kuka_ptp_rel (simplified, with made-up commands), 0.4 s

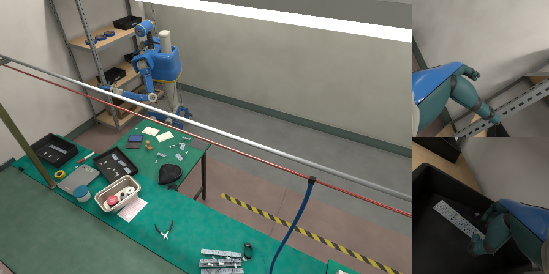R joints 24 82 -43 60 -42 45 111, 545 -597 643, 11 5 -99, 90 41 12, 26, tips 18 18 106, 16 74 108, 6 44 74. L joints -18 18 39 123 97 -49 40, 442 390 830, 58 -81 10, -81 -58 5, 96, tips 15 12 123, 21 -106 124, 4 -106 125. Torso joints 393. Base. Camera -955 2323 2045, 14 -73 -67, -98 -18 0

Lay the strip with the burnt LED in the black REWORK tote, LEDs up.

R: PTP_REL {A1 -8.23, A2 13.88, A3 3.98, A4 17.58, A5 7.98, A6 -9.66, A7 6.15}
R: GRIP(24.8)
R: SET_thumb({thumb_x -1.0, thumb_y 0.8, thumb_z -0.2})
L: PTP_REL {A1 -0.03, A2 -0.02, A3 0.06, A4 0.02, A5 0.08, A6 -0.03, A7 -0.04}
